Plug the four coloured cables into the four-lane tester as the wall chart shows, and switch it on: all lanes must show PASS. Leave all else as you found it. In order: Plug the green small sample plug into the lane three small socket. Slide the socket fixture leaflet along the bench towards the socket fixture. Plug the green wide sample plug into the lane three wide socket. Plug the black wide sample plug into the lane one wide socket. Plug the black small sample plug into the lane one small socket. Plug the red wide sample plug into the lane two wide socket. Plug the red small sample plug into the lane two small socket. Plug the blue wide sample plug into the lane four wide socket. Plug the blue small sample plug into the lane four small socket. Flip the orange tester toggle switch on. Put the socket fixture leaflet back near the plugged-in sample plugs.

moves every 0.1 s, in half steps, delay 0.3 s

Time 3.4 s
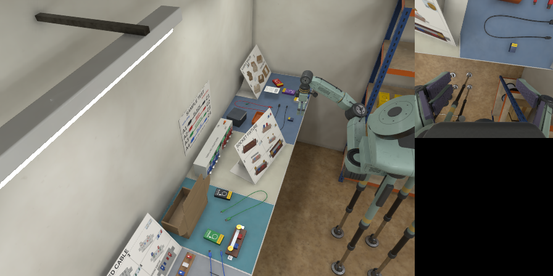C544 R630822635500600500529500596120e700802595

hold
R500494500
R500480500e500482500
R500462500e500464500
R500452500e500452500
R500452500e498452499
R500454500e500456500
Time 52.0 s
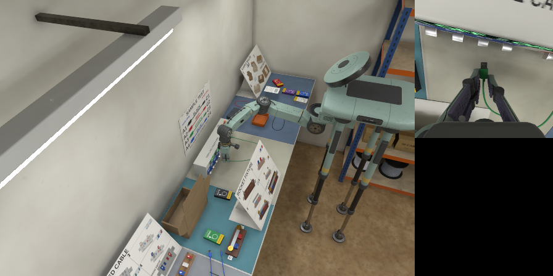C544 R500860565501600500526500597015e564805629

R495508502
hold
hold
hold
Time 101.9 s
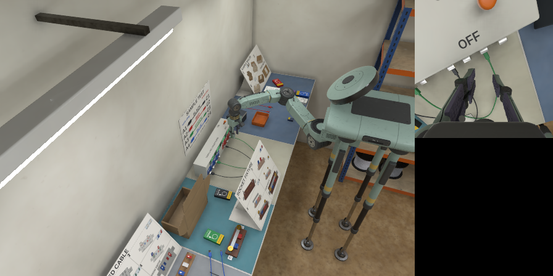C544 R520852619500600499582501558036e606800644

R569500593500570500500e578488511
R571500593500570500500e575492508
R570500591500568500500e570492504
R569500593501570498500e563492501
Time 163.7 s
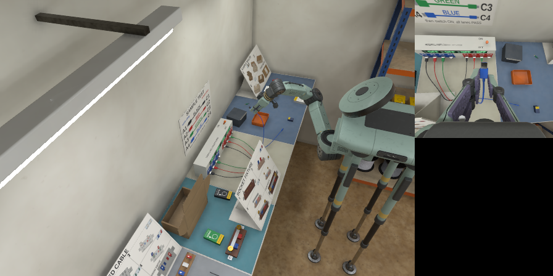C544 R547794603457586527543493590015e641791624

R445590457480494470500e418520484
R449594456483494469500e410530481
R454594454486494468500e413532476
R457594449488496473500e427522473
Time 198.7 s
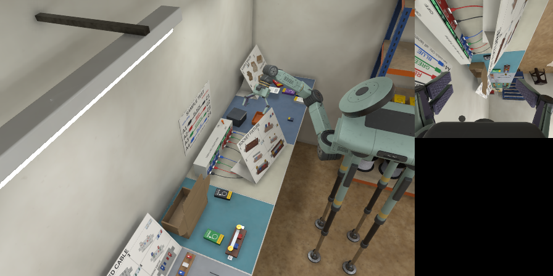C544 R546784594457574449581507442119e643795625

done
